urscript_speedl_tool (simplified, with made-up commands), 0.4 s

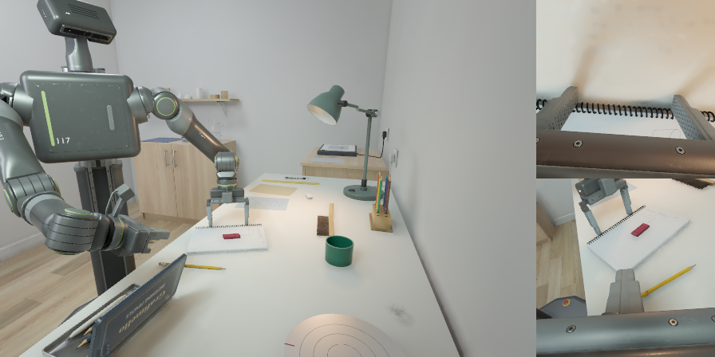R -253 303 618, 44 42 80, 84 13 -53, 0. L -135 391 886, 2 99 -13, 99 0 11, 110. Camera 406, 0 26 97, 100 0 0

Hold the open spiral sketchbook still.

right: speedl(in_tool([-0.001, 0.000, -0.001, 0.00, 0.00, 0.00]), a=5)
right: rq_move(255)
left: speedl(in_tool([-0.089, 0.001, 0.010, 0.00, 0.00, 0.00]), a=5)
left: rq_move(0)
